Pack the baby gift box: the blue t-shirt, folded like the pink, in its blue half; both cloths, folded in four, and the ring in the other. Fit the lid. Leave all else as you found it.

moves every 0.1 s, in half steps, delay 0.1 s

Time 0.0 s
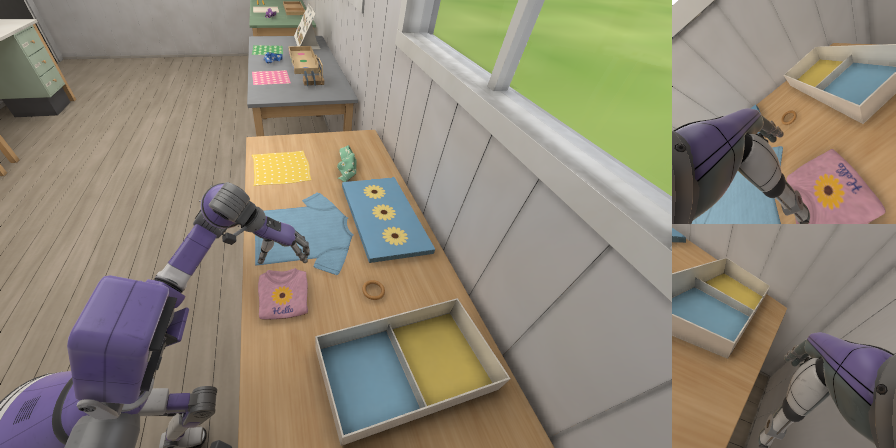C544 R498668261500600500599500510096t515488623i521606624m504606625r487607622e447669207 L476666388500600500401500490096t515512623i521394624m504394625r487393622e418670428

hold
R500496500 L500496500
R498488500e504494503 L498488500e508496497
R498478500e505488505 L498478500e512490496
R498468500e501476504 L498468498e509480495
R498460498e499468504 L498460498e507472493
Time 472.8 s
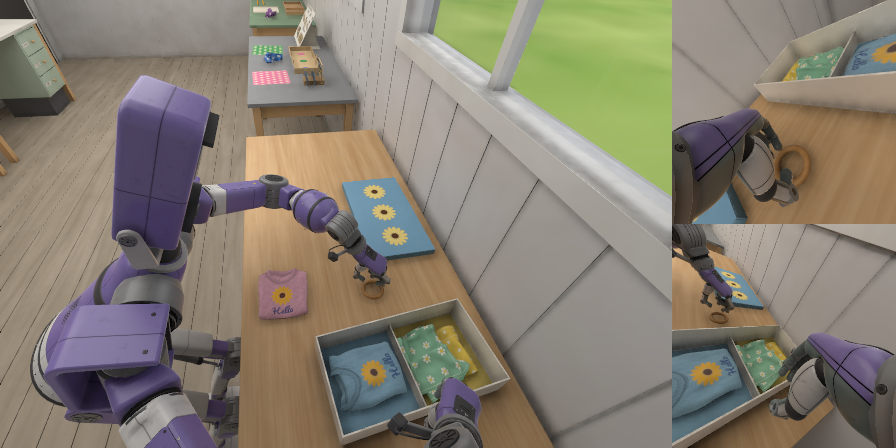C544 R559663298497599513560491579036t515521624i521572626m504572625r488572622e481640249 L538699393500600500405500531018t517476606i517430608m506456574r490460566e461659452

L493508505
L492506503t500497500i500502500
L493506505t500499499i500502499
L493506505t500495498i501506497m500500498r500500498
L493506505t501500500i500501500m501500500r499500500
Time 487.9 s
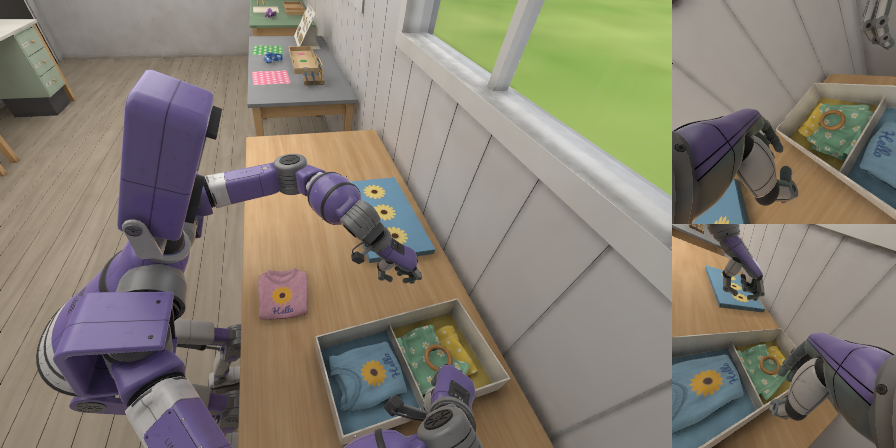C544 R558663305497599513560491579036t515521624i521572626m504572625r488572622e481640255 L551668374505600499401505514013t518473607i517434608m507457574r490459566e479631436

B503533500
B503535500
B503535500
B503534500
B503531500
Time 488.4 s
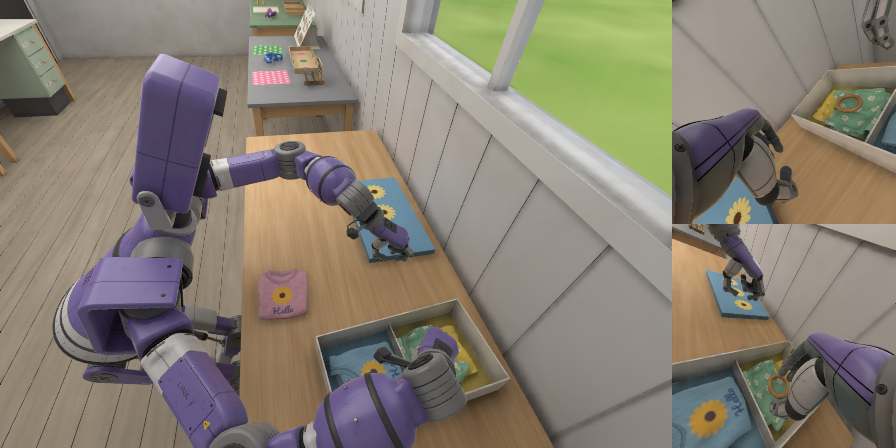C544 R556663323497599513560491579036t515521624i521572626m504572625r488572622e478640273 L549668392505600499401505514013t518473607i517434608m507457574r490459566e477631454

B503528500
B502524500
L500500500 B501518500
B501511500
B501505500
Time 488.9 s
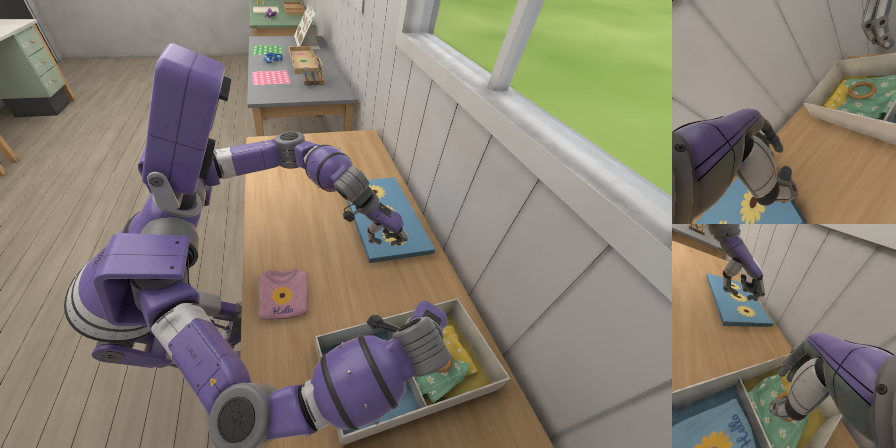C544 R554663336497599513560491579036t515521624i521572626m504572625r488572622e477640287 L547668405505600499401505514013t518473607i517434608m507457574r490459566e475631468

hold
hold
hold
hold
hold
hold
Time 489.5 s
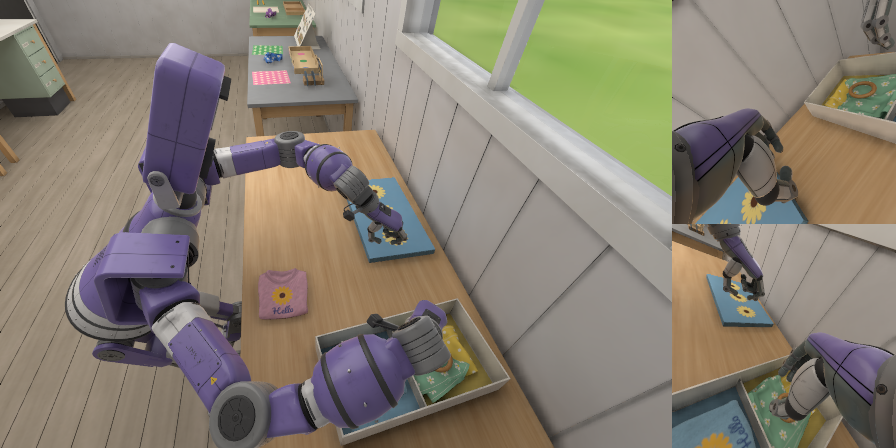C544 R554663336497599513560491579036t515521624i521572626m504572625r488572622e477640288 L548668405505600499401505514013t518473607i517434608m507457574r490459566e475631469

Lt502503505i502505502m499505500r500504501
Lt505501508m499501505r500500506
Lt504507508i502501503m499498507r499499507
Lt503515507i502501503m500497508r499499507
Lt502518506i501500503m500497508r499498507
Lt502517504i500499502m500496507r499497507
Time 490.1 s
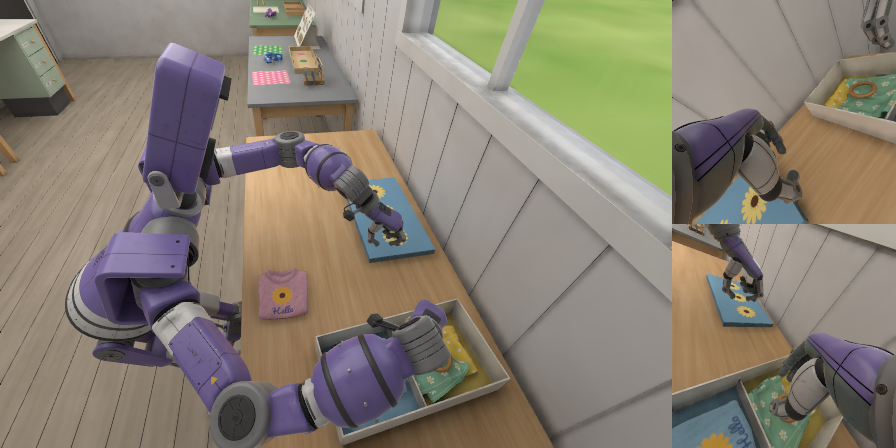C544 R554663337497599513560491579036t515521624i521572626m504572625r488572622e477640288 L548668405505600499401505514019t522481616i520437611m506457581r489460573e475631469

Lt503516503i500498503m499496507r499497507
Lt503515501i500497503m499495507r500496507
Lt502515500m500495507r500496507
Lt502515498i500497502m500494507r500495507
Lt502513498i499497503m501494507r500495507
